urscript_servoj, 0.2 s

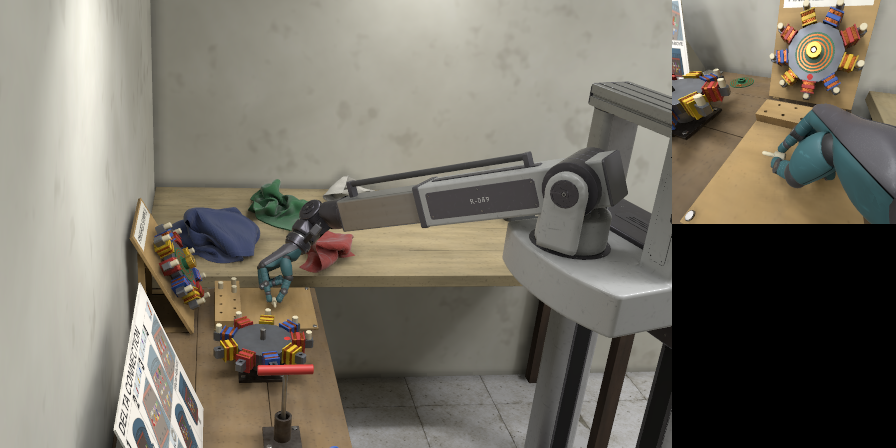R joints 59 67 205 54 -71 -52, 513 -441 32, 15 59 -79, 97 -26 -1, 0, tips 16 38 122, 16 61 122, 6 34 78, -8 29 71, -17 31 63. Torso joints 715. Base. Camera 1131 1182 986, -39 -83 -40, -91 40 7
servoj([1.0317, 1.1722, 0.205, 0.9395, -1.2347, -0.9003])
rq_move(255)
set_thumb([0.016, 0.038, 0.122])
set_index([0.016, 0.061, 0.122])
set_middle([0.006, 0.034, 0.078])
set_ring([-0.008, 0.029, 0.071])
set_little([-0.017, 0.031, 0.063])
set_torso([0.715])
set_base([0.000, 0.000, 0.0000])

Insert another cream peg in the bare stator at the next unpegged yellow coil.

servoj([1.0225, 1.1855, 0.199, 0.9183, -1.2179, -0.9197])
rq_move(254)
set_thumb([0.017, 0.043, 0.121])
set_index([0.016, 0.058, 0.122])
set_ring([-0.008, 0.029, 0.070])
set_little([-0.017, 0.031, 0.064])
set_base([0.000, 0.000, -0.0001])
